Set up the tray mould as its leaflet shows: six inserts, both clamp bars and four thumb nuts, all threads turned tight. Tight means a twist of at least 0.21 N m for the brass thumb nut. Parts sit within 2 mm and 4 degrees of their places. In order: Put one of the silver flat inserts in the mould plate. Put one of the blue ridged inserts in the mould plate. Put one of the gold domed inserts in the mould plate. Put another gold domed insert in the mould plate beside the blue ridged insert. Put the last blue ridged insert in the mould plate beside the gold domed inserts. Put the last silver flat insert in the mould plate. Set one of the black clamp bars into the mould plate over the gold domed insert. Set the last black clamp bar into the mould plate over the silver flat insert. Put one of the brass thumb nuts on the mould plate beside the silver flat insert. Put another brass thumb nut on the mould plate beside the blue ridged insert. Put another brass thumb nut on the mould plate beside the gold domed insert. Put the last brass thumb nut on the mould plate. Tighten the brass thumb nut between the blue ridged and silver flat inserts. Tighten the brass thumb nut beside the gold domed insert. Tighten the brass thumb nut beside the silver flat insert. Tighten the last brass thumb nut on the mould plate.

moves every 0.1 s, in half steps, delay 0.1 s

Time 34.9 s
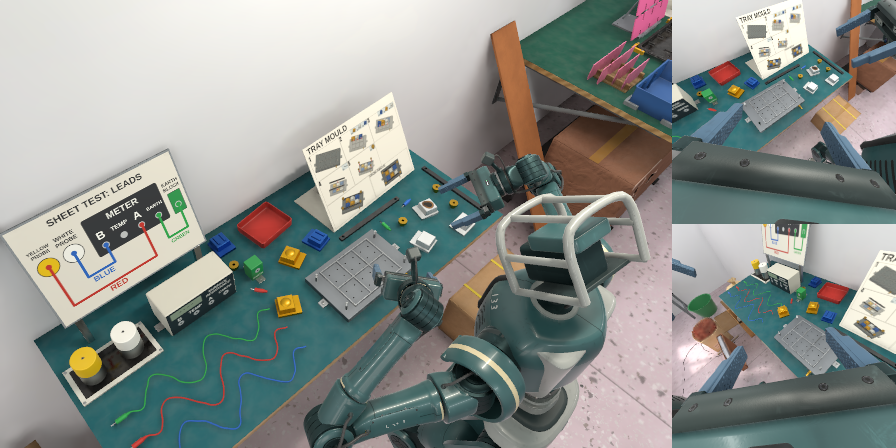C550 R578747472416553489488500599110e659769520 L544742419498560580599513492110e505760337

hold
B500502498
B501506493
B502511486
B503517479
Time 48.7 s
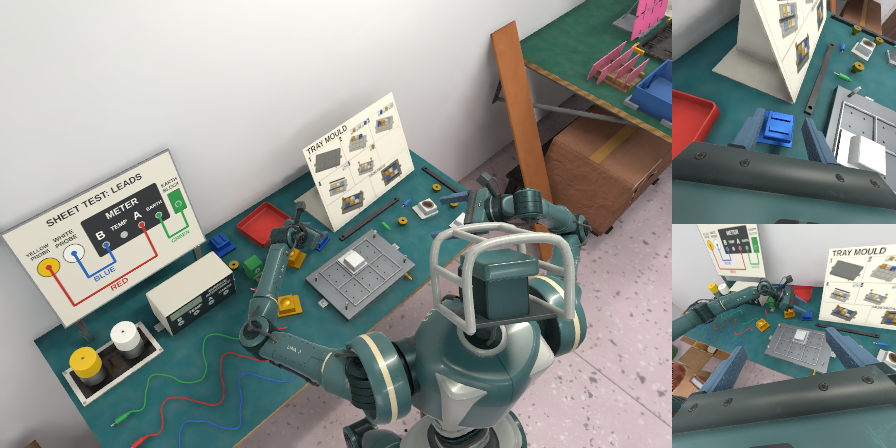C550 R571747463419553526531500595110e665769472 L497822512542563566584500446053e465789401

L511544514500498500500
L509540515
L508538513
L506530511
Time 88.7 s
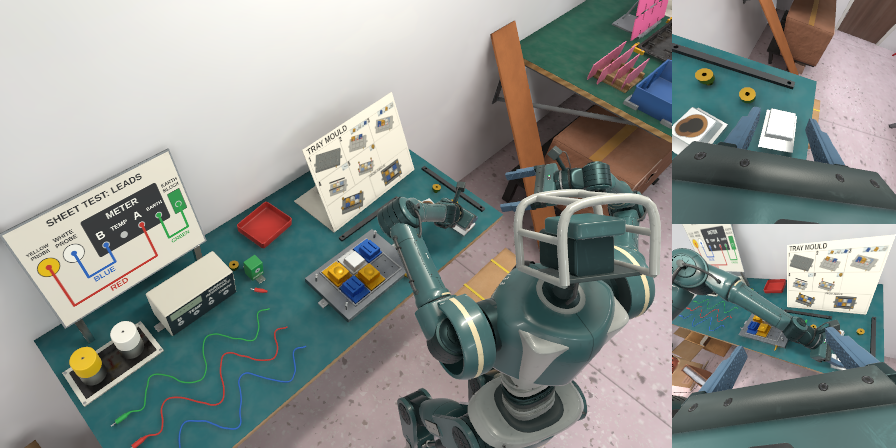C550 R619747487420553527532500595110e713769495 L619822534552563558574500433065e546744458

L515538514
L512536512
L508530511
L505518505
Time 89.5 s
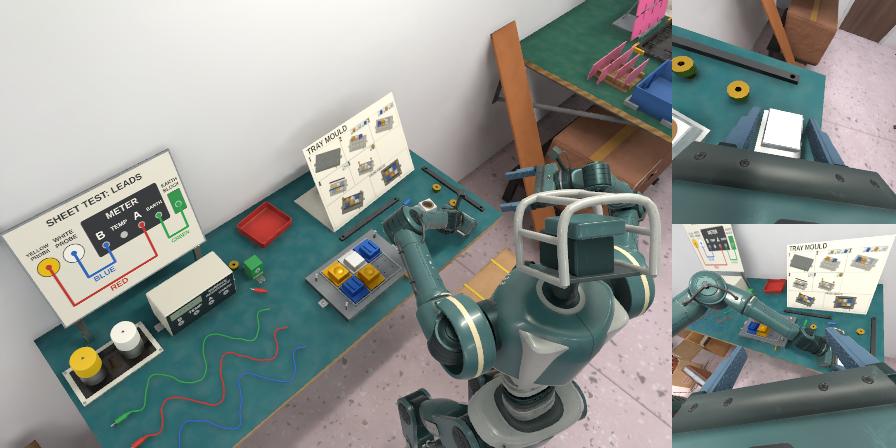C550 R619747487420553527532500595110e713769495 L622833538552563558574500433065e551755461

L500500500500502500460
L500500500500500500460
L500500500500498500460
L500500500500500500490
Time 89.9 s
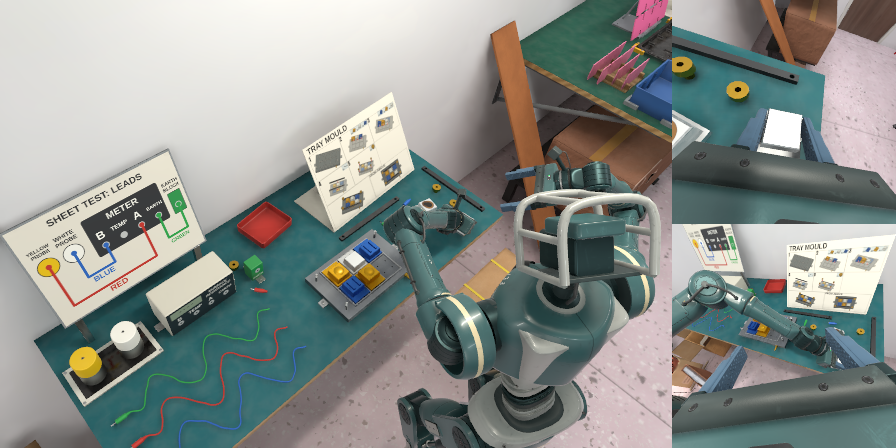C550 R619747487420553527532500595110e713769495 L622833538553563557574500432047e551754461

L500500500500500500490
L500496500500500500490
L500480500
L498456500
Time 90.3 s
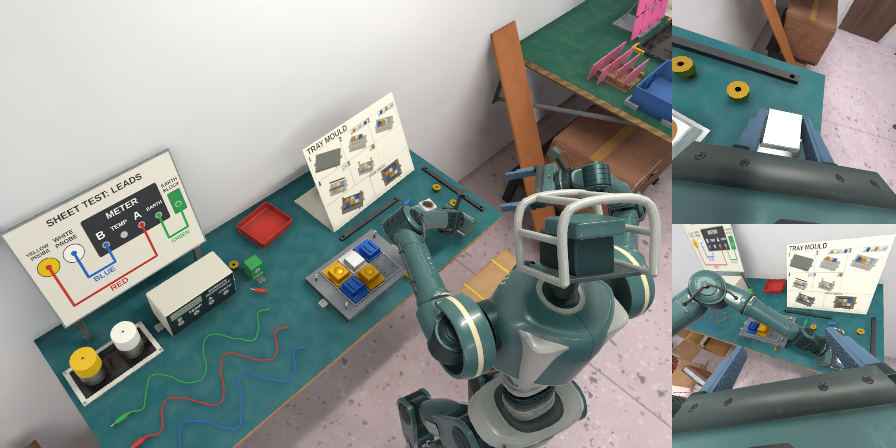C550 R619747487420553527532500595110e713769495 L622832538553563557574500433047e551754461

L495438497500496500500
L486434492500492500500
L468444479500480500500e449470479
L448460469500470500500
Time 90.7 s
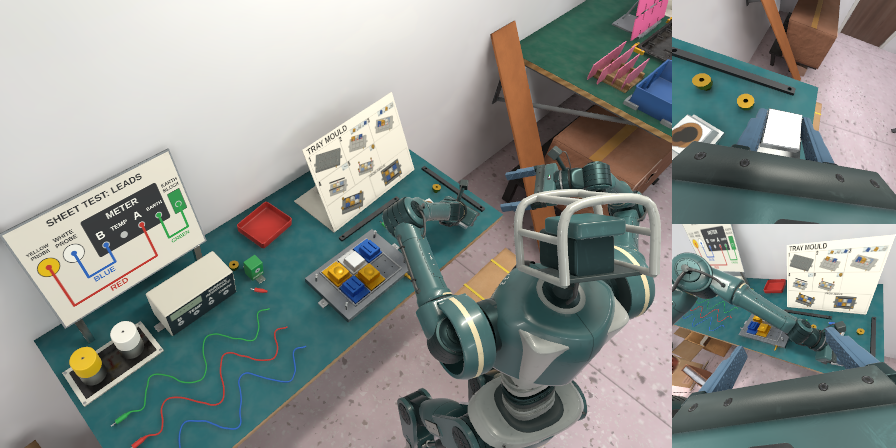C550 R619747487420553527532500595110e713769495 L620820536550563560577500436047e549745460

L436474463500464500500
L434486461500462500500e430526470
L434490461500462500500e444518471
L434492461500460500500e455512474
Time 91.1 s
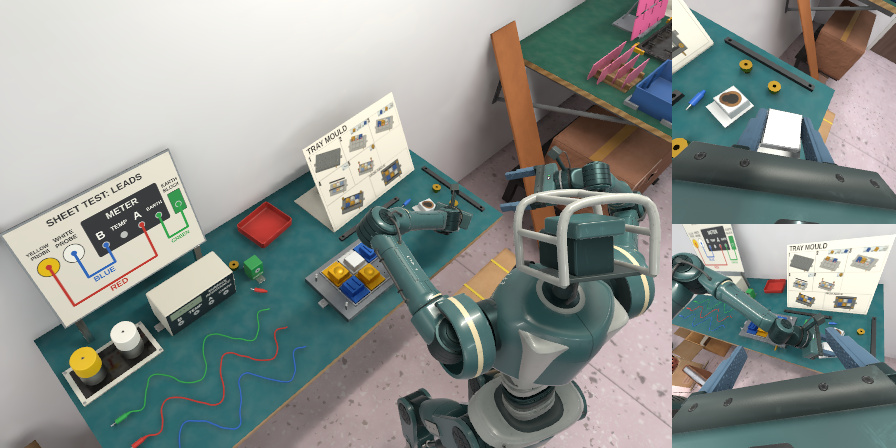C550 R618747487420553526532500595110e713769495 L607815529532563571591500459047e533747453

L432494459500460500500e463506476
L432494459500460500500e470506479
L432496459500460500500e468506477
L431500457500460500500e474506480
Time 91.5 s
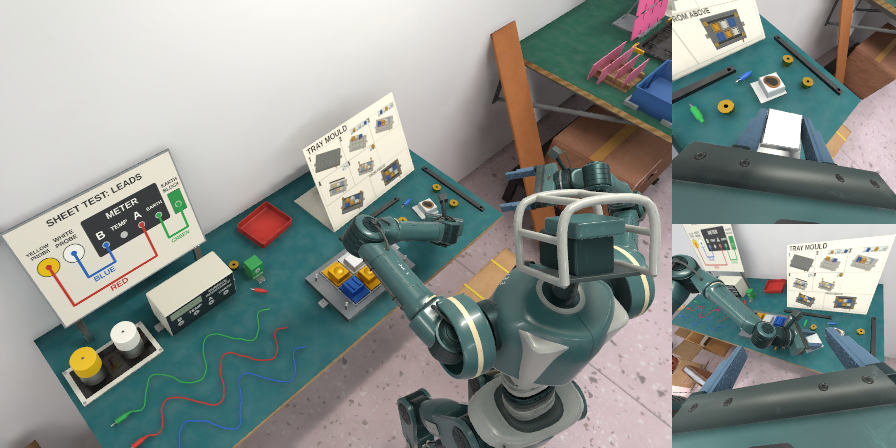C550 R619747487420553527532500595110e713769495 L592813520510563577599500487047e525748448

L431500457500462502500e481502483
L431500457500460502500e479502483
L429502458498460500500e481504483
L429504456498460500500e481506483
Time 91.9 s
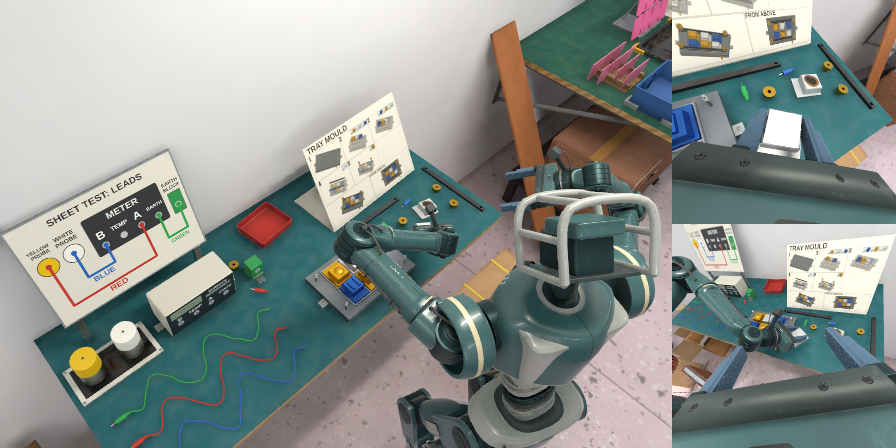C550 R619747487420553527532500595110e713769495 L577813511488562577599500515047e519749444

L431506455500460500500e481508483
L433506453500460500500e487508486
L431508453498460502500e483506485
L431508453498460502500e485512484
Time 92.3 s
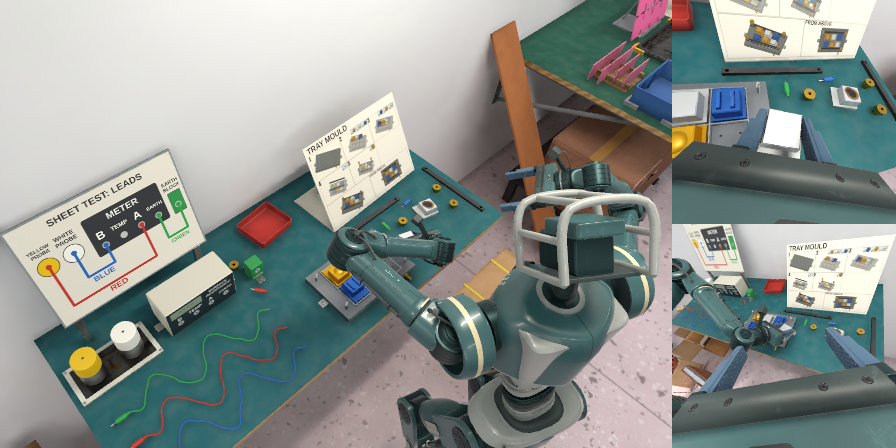C550 R619747487420553527532500595110e713769495 L562814501467563571590499543047e515751440

L433516453500460500500e485514484
L440524458500464500500
L458532471500476500500
L479538483498486500500
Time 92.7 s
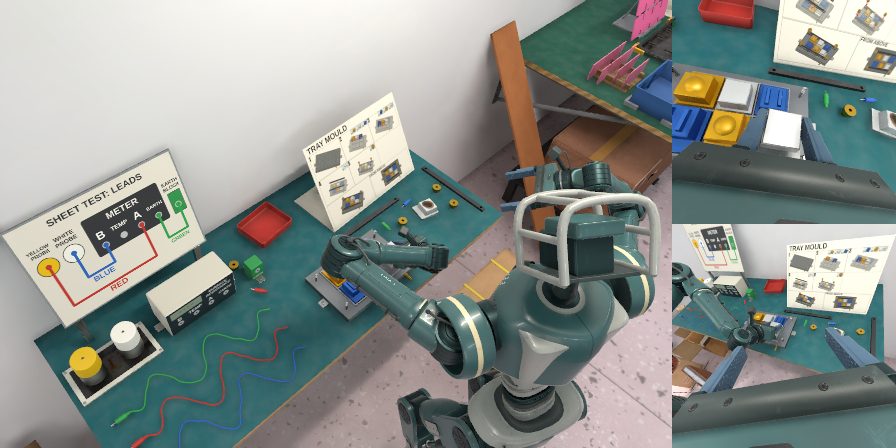C550 R618747487420553527532500595110e713769495 L549818492449563559576500565047e512753436

L491524494
hold
hold
hold
L498508500
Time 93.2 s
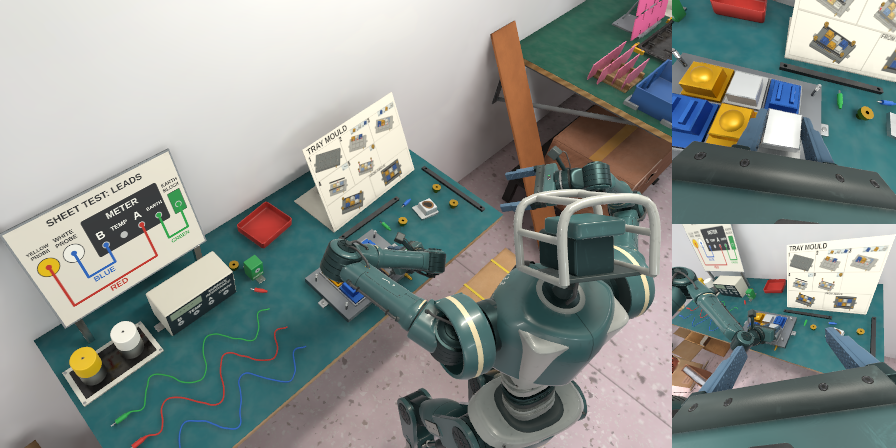C550 R619747487420553527532500595110e713769495 L547822491447563557573500568047e511757436

L494516501
L494520501
L498516500
L502512500
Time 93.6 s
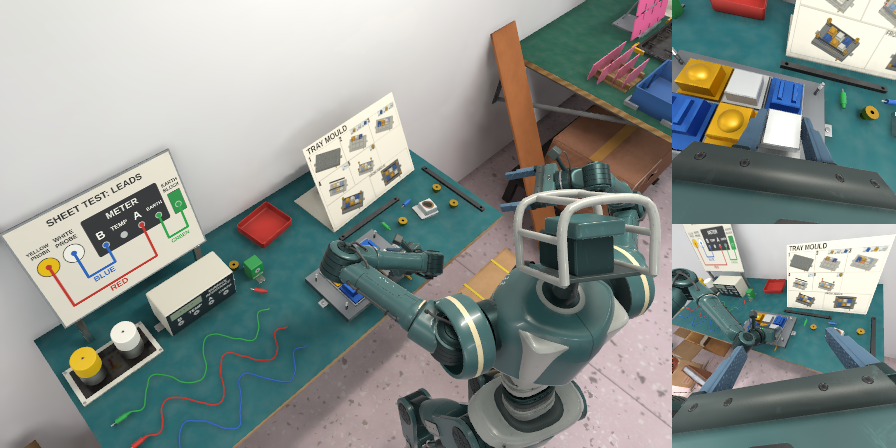C550 R618747487420553527532500595110e713769495 L546825491447563557573500568047e511759436

L502508500
L502510500
L500510500
L500506500
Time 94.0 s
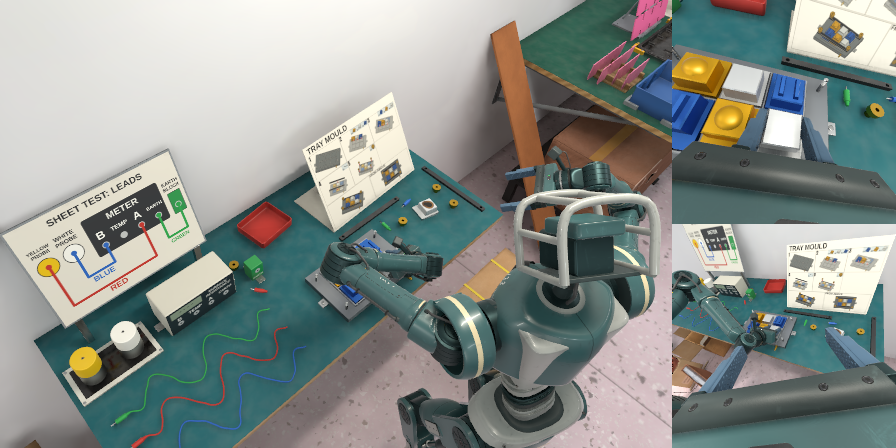C550 R618747487420553527532500595110e713769495 L546828491447563557573500568047e512760436

L502506500500500500500
hold
hold
L500500500500500500500
